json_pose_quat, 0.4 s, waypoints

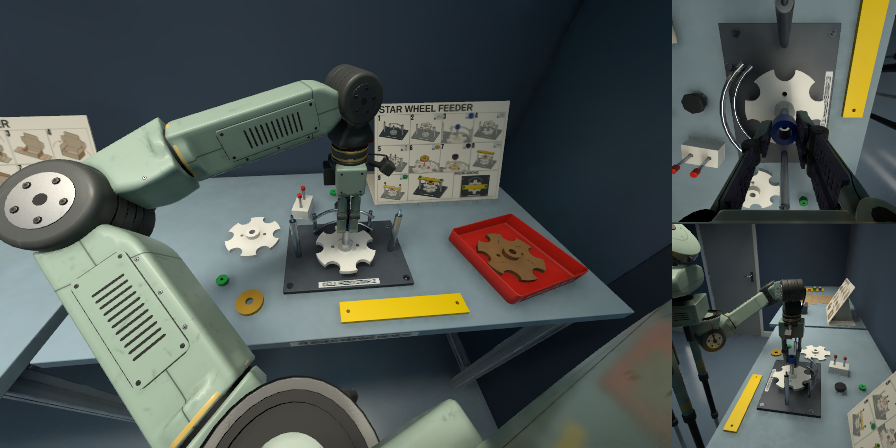R 554 -213 129, 0 0 -100, -93 36 0, 30. Base. Head -25 43. Camera 231 -35 463, 66 -31 -69, -43 -90 0
{"arm": {"position": [0.554, -0.213, 0.129], "rotation": [0.001, -0.567, 0.824, 0.001], "gripper": 0.030}, "base": [0.000, 0.000, 0.000], "head": [-0.440, 0.758]}

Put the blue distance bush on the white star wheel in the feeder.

{"arm": {"position": [0.554, -0.213, 0.120], "gripper": 0.000}}
